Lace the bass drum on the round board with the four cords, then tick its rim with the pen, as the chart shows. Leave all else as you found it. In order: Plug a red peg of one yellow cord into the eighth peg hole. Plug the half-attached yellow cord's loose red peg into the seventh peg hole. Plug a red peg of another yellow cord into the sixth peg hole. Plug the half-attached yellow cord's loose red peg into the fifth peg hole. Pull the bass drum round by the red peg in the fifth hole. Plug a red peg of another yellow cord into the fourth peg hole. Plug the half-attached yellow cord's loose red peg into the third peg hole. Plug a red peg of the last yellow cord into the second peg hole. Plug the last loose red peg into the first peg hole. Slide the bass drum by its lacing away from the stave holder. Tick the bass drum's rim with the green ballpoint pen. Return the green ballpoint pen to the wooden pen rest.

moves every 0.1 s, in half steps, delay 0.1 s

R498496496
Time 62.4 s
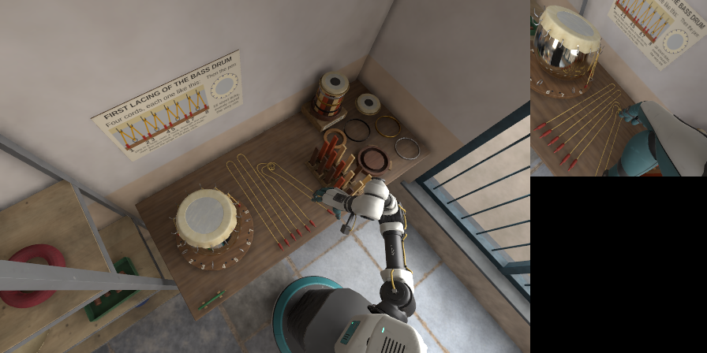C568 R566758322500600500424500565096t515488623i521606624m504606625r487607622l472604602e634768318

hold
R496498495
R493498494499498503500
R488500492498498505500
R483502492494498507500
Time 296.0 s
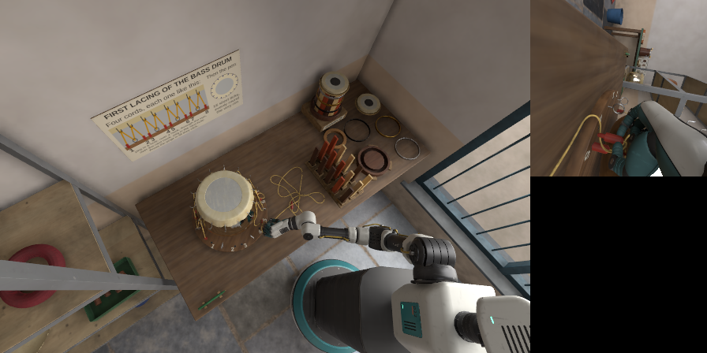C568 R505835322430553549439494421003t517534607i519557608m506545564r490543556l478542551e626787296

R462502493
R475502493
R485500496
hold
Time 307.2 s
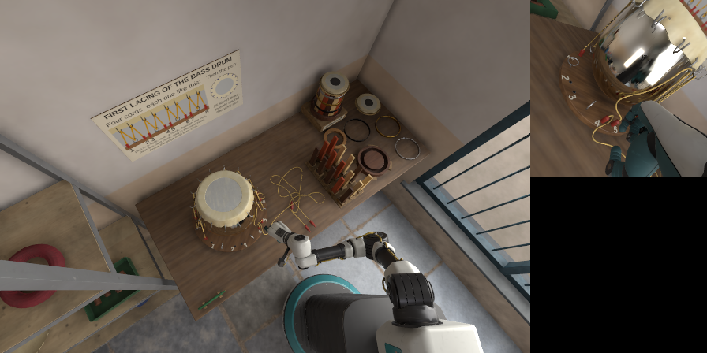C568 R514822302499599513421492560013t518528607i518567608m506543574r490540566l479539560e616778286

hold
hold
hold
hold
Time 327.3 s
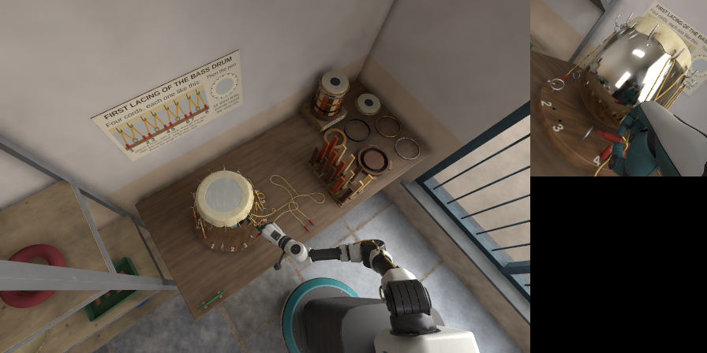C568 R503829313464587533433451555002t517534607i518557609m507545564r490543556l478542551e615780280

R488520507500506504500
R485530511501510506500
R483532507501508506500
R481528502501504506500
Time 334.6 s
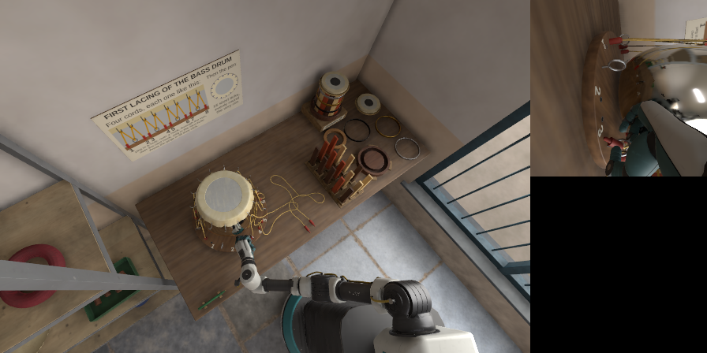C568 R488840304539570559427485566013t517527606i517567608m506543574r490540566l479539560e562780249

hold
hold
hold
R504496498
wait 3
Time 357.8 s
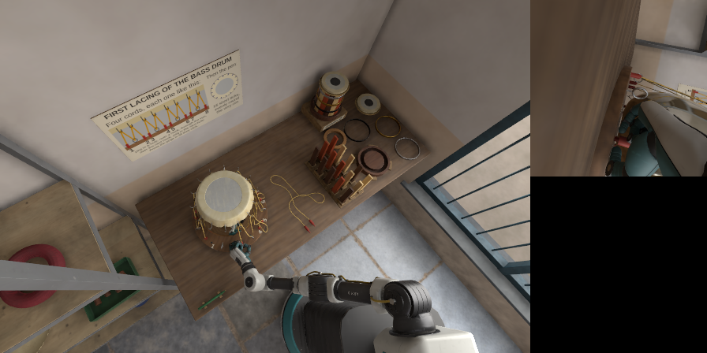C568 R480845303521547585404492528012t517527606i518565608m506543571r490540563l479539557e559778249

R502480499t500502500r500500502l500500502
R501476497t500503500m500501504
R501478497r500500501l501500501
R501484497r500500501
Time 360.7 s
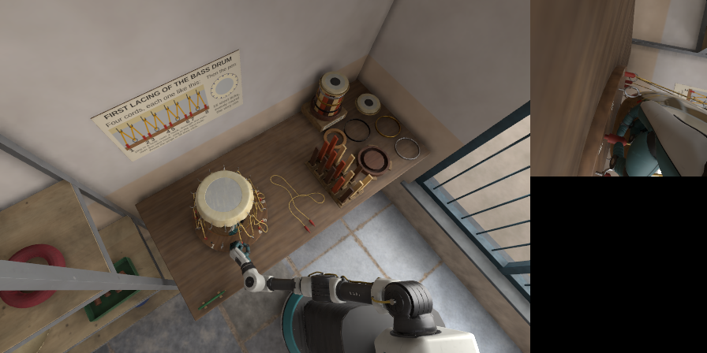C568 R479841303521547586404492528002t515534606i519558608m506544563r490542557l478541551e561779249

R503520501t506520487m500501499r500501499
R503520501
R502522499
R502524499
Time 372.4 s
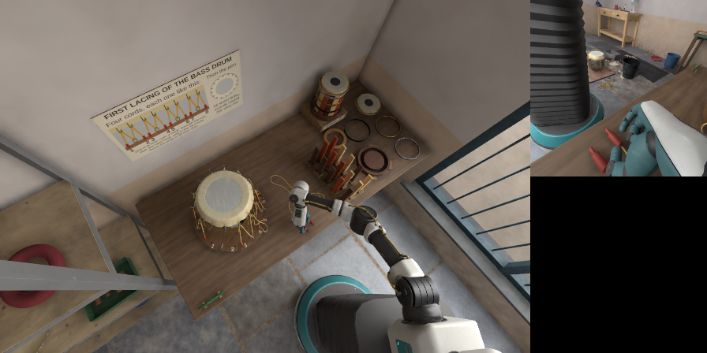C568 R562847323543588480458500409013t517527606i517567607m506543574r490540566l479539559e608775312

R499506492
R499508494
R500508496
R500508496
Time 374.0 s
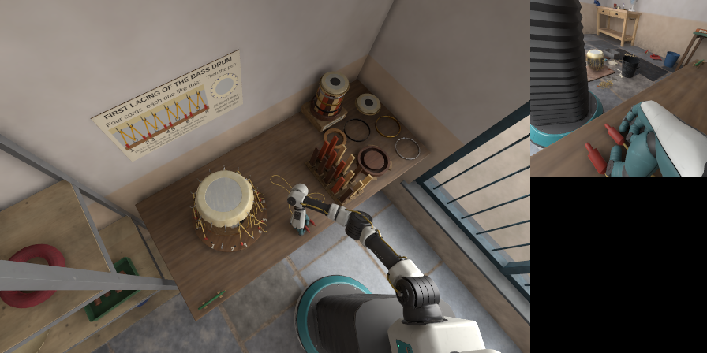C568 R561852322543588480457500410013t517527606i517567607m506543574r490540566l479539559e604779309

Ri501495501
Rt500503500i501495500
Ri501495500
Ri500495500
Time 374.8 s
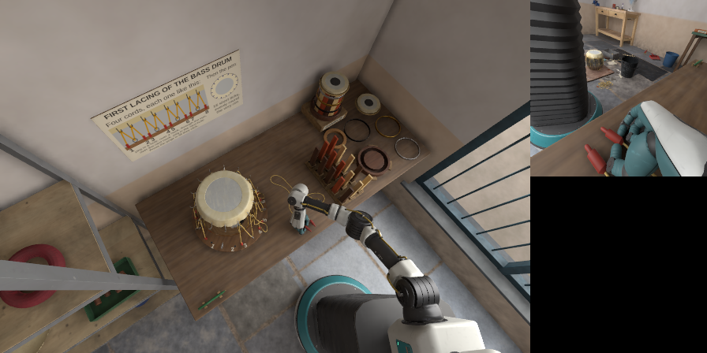C568 R561853322542588479457500410005t518531606i518558607m506543574r490540566l479539559e604779309

Rm500500497l501500497
Rt500508497i501492497m500500497r500500497
Rt501507498m500500497r500500497l501501498
Rm500500497l500500498
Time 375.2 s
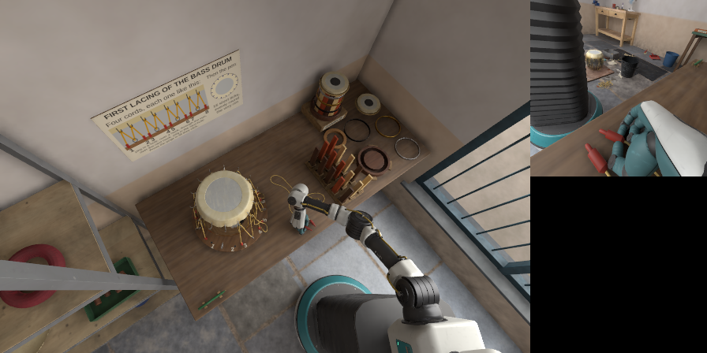C568 R562853322542588479457500410001t517534605i519558607m507543570r490540562l479539556e604779309

Rm500500497r500500497l500500498
Rm500500497l500500498
hold
Rm500500497r500501498l500501498
hold
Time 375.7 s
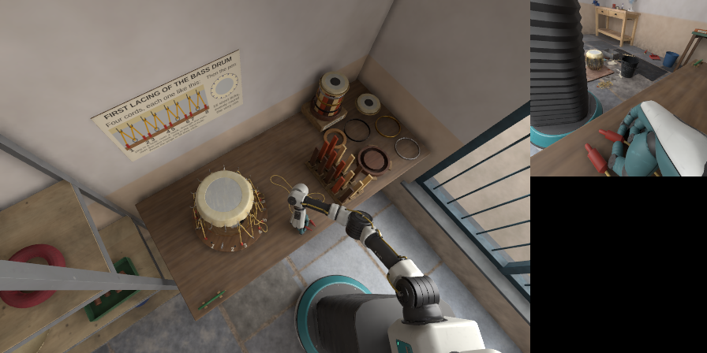C568 R562853322542588479457500410001t518535605i518558607m507544565r490541558l479540552e604779309

R503496497
R502490495m500501499r499501498l500501499
R502480495
R501466497t501504499i501494497m500501499l500501499
R502454499t501501500i501496498m500501499r500502499
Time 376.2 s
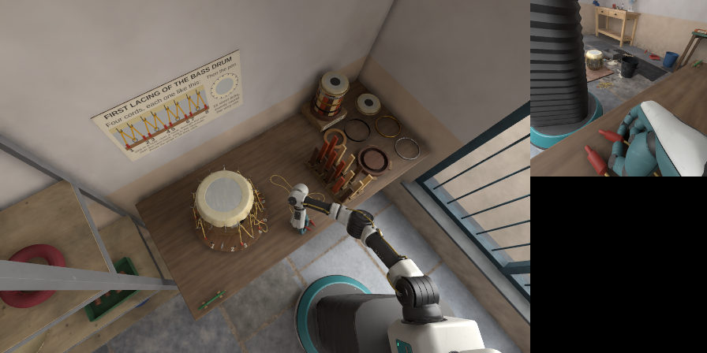C568 R562851322543588480457500410002t518535605i518558608m507544563r490542556l478541551e607777311

R504448498
R504454498r500501500
R501466497t500503498m500500501
R501480497500500500500
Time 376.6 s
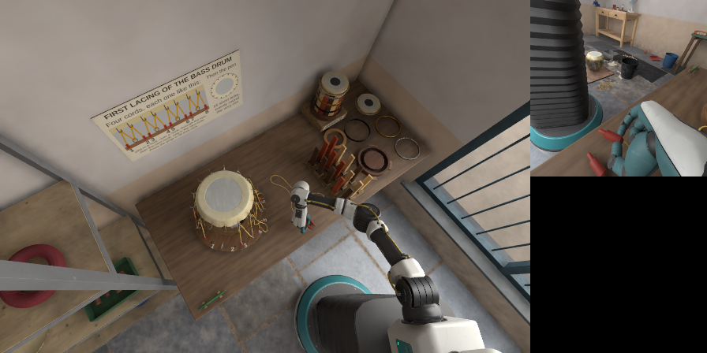C568 R562842322542588480457500410003t518534606i519558608m507545563r490543556l478542551e611771316

Rt500502499l500500501
hold
hold
hold
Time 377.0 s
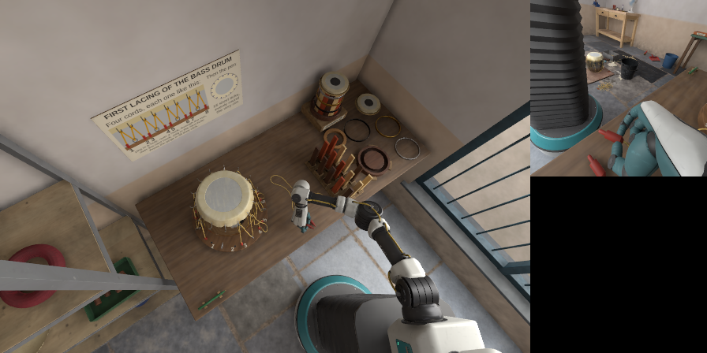C568 R562841322542588480457500410003t518534606i519558608m507545564r490543556l478542551e612770316

R481492491507500501500
R456486484515502500500
R426480475526504500500
R409476470535506500500
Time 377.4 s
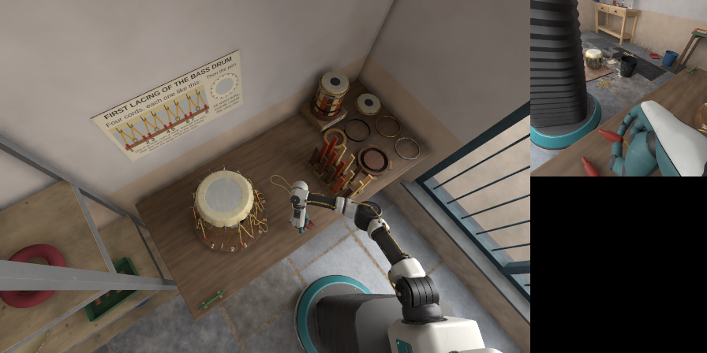C568 R556839320543589485456506410003t518534606i519558608m507545564r490543556l478542552e609772314

R404474465538508503500t501503499
R411474465539508505500t501504498i501495497l501500500
R421474462538508507500t501505498i501494497m500500499
R428474459536510508500t501506497i501493496
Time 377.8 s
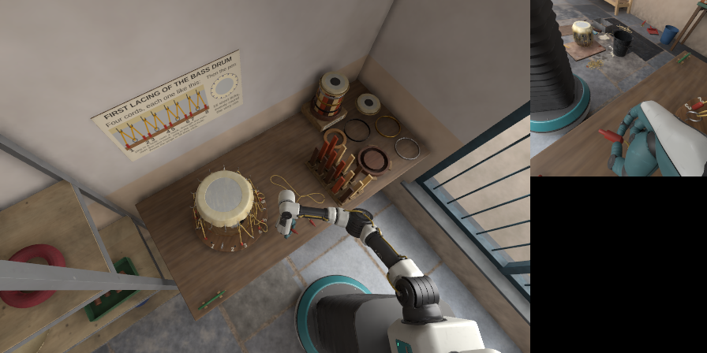C568 R537835315541591507451528417003t518534606i519558608m507545564r490543556l478542552e601780307

R434472459535510511500t501507497
R441472458536512513500t501504498i501495497l500500499
R446472460535512515500t501503499i501496498
R451472462534514518500
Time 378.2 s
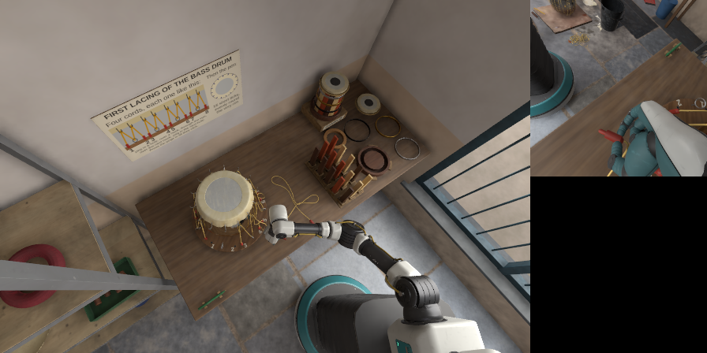C568 R523830307535590527442543431003t518534606i519558608m507545563r490543556l478542551e594788296

R456474469530514520500t500502499i500497498
R458474473528516520500t500503498i501496497
R457474477529516522500t500504498i501495497
R458476479529516522500t500505498i501494497
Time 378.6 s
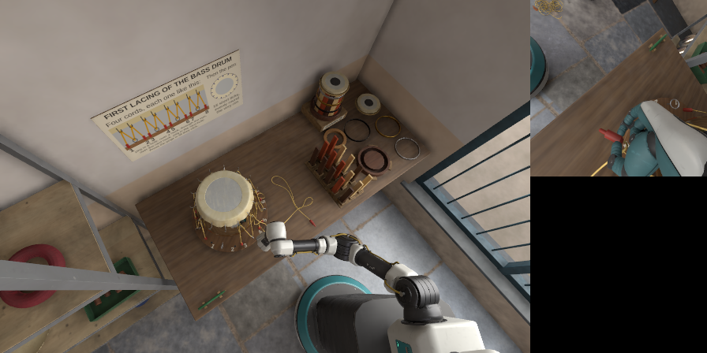C568 R513825302526587542429547447003t518534606i519558607m507545563r490543556l478542551e590795284

R459478481529518522500t500506497i501493496
R459478481527518521500t501507497i501492496
R458478479527518521500
R458478479527518523500t501508497i502491496
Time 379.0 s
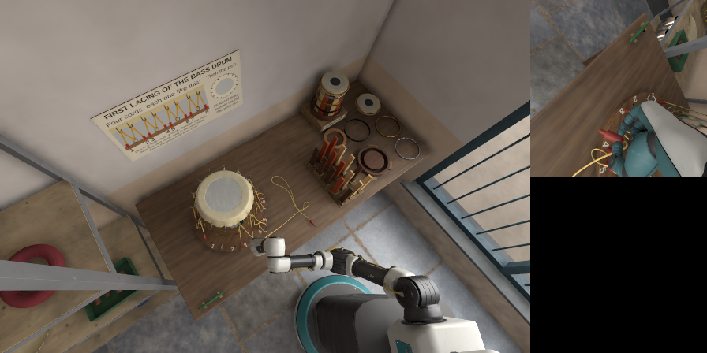C568 R504821299519581555416543466003t518534606i518558607m507545563r490543556l478542551e585799270

R459480476529516522500
R459478476529516522500
R460474478529516522500
R460472478529516522500
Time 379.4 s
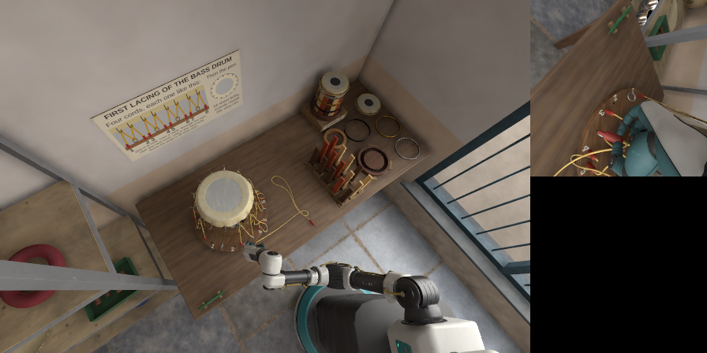C568 R495817295515572567407534484002t518534606i519557608m507545563r490543556l478542551e580800255

R463470479529514522500
R466468478529514522500
R467466479530512524500
R466466478529512522500
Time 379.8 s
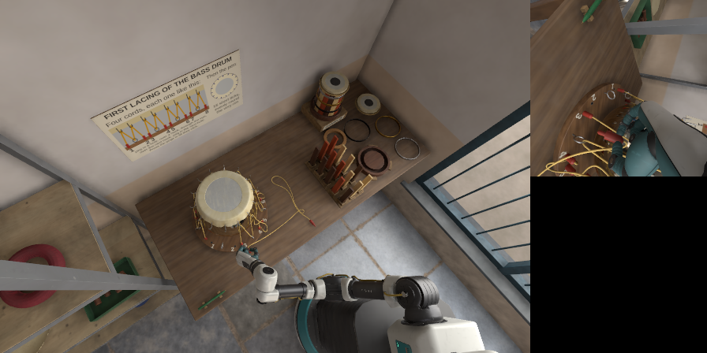C568 R487810291512560579402520500002t518534606i519557608m507545563r490543556l478542551e577799245

R474470481525508518500
R479474483519504514500t502507497
R492486491510502509500i501493496
Rt502503499i500496498
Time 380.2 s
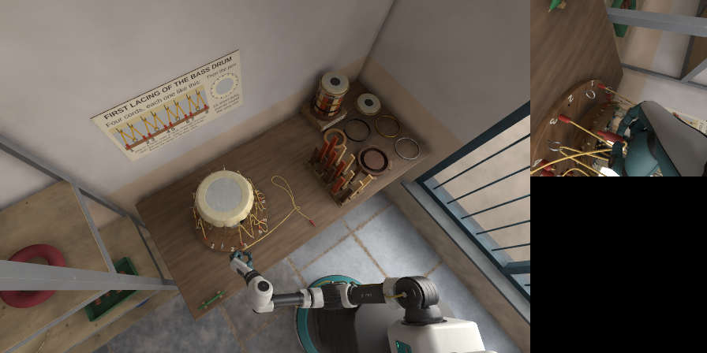C568 R481805288510548587401508507002t518534606i519557608m507545563r490543556l478542551e575798241

hold
Rm500500501l501500501
hold
hold
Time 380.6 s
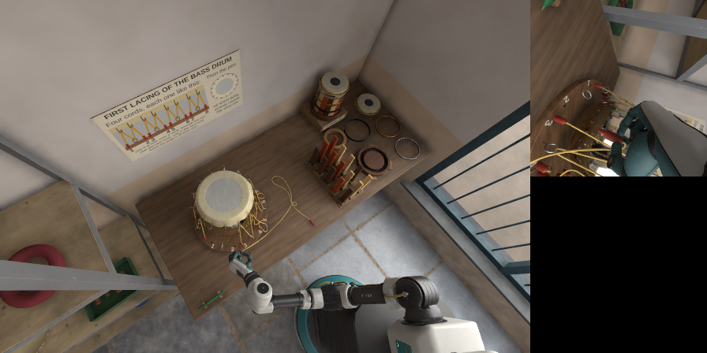C568 R481805288510548587401507508003t519534606i519558608m507545563r490543556l478542551e576798241

R504512498502498499500
R504530500502496499500
R506556499500494500500
R507572501500494500500
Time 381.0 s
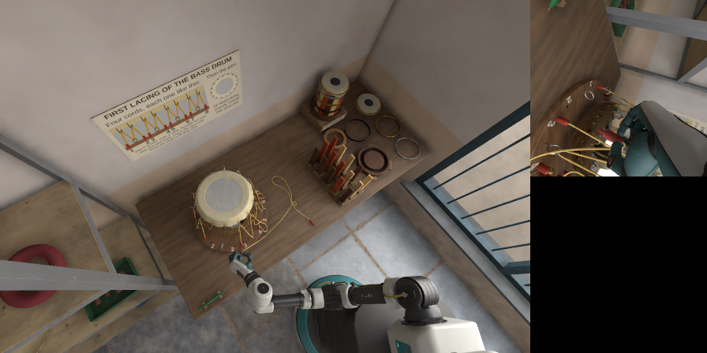C568 R481809288509547588400508506003t519534606i519558608m507545564r490543556l478542551e578799241

R509582500499494498500
R507582501499492498500
R502574506500492500500
R495560513
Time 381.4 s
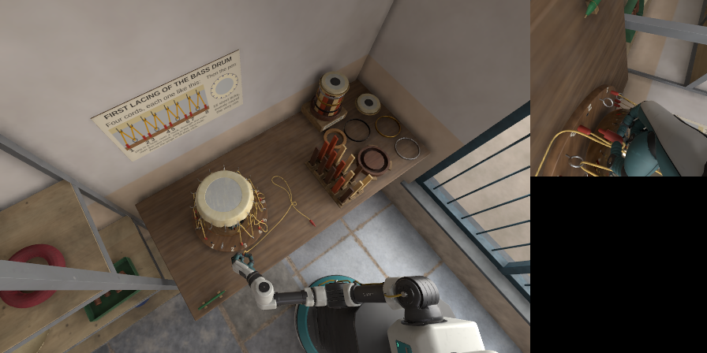C568 R482826288505548588400509501003t519534606i519558608m507545564r490543556l478542551e582802243

R482538525500496500500
R472518532500498500500
R468506536t500504498i501495497
R468506536
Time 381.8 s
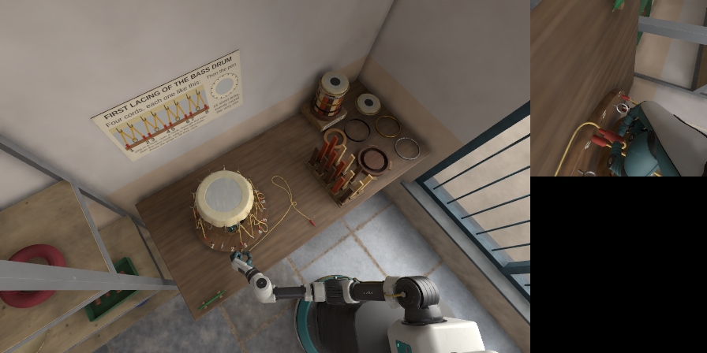C568 R478834294504547588400509499003t519534606i519557608m507545564r490543556l478542551e577799247

R470504532
R476502526
R485500515t500505498i501494497
R491498510t499504499i500495498
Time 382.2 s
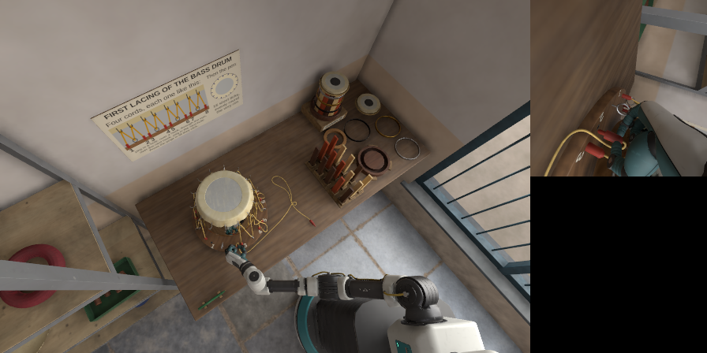C568 R472836300504547588400509499003t519534606i519557608m507545564r490543556l478542551e571794251

hold
R500494500t500504499
hold
hold
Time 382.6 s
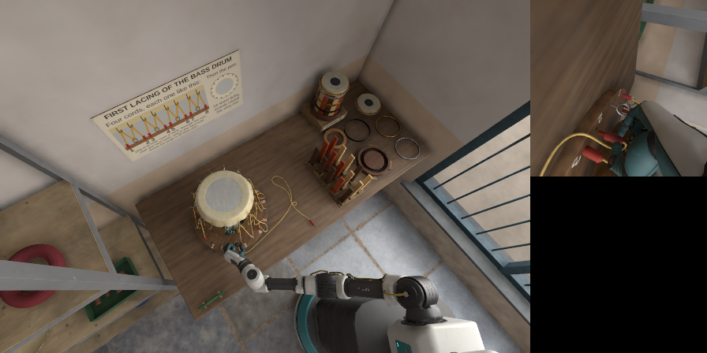C568 R471836301503547588400509499003t518533607i518557608m507545564r490543556l478542551e570793251

hold
R501496497500500504500
R501496497501500506500
R501496497501500506500
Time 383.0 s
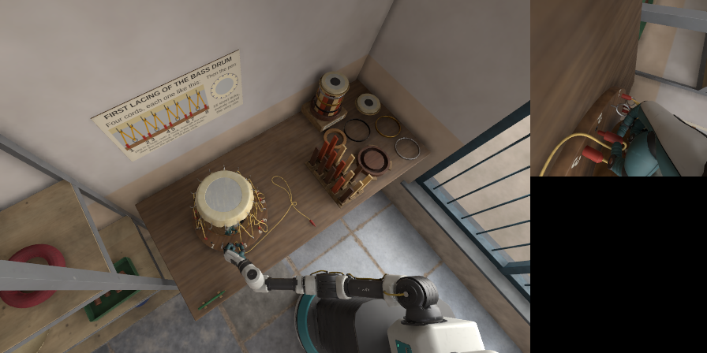C568 R471836301503547588400507499003t518533607i518557608m507545564r490543556l478542551e570794251

R503496497501500506500
R503496497499500507500
R501498497
R501500497500500504500
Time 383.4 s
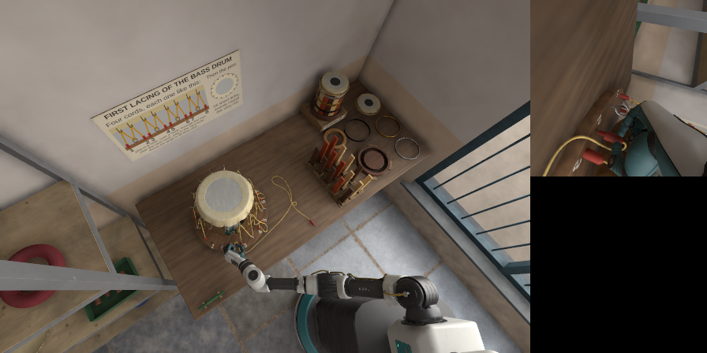C568 R471836301501548588400503499003t518533607i518557608m507545564r490543556l478542551e571794251

R502502499
R504502498
R502502499
R503504497
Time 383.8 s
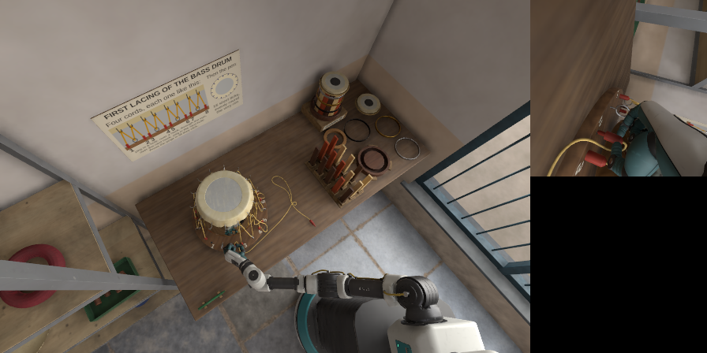C568 R471837301500548588400501499003t518533607i518557608m507545564r490543556l478542551e571794251

R502502499
R502502499
hold
Rt501505497
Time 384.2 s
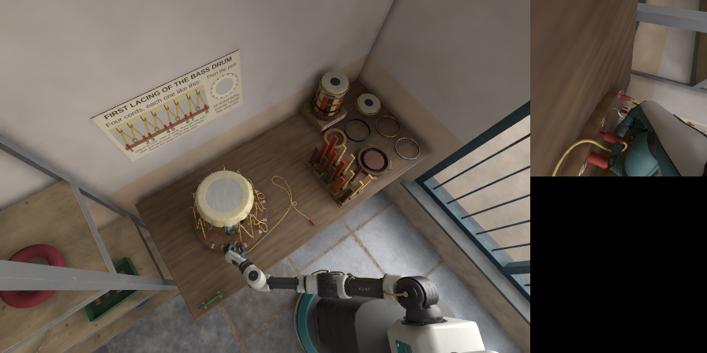C568 R471838301500548588400501499003t518533607i518557608m507545564r490543556l478542551e571794252

Rt501506497i501495497
Rt501507497i501494496m500500499
Ri501493496
Rt502510495i502490494
